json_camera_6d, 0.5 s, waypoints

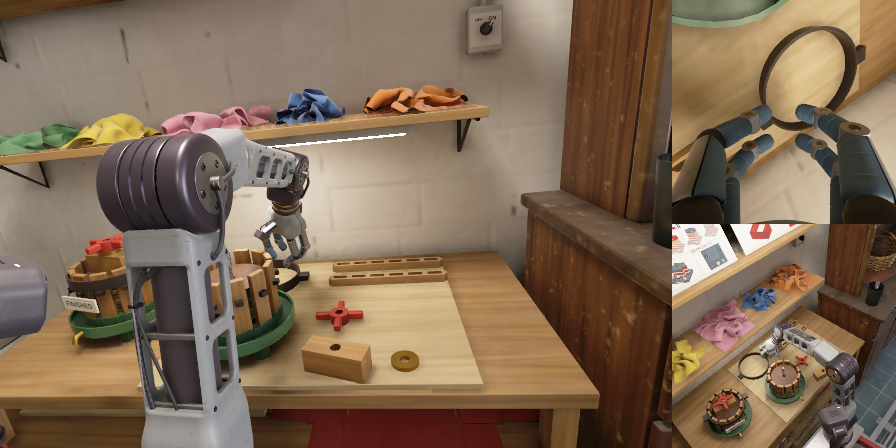R -124 73 959, -9 73 67, -82 -44 37, 24, tips 19 -20 146, 18 20 146, -18 20 146, -18 -20 147. Base. Camera 458, -11 -95 -31
{"arm": {"position": [-0.124, 0.073, 0.959], "rotation": [-0.567, 0.518, -0.641, -0.819, -0.440, 0.369], "gripper": 0.024, "thumb": [0.019, -0.020, 0.146], "index": [0.018, 0.020, 0.146], "middle": [-0.018, 0.020, 0.146], "ring": [-0.018, -0.020, 0.147]}, "base": [0.000, 0.000, 0.000]}

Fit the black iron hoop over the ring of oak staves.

{"arm": {"position": [-0.108, 0.111, 0.968], "rotation": [-0.597, 0.346, -0.723, -0.777, -0.474, 0.415], "gripper": 0.024, "thumb": [0.019, -0.021, 0.146], "index": [0.018, 0.021, 0.147], "middle": [-0.018, 0.020, 0.146], "ring": [-0.018, -0.021, 0.147]}, "base": [0.000, 0.000, 0.000]}
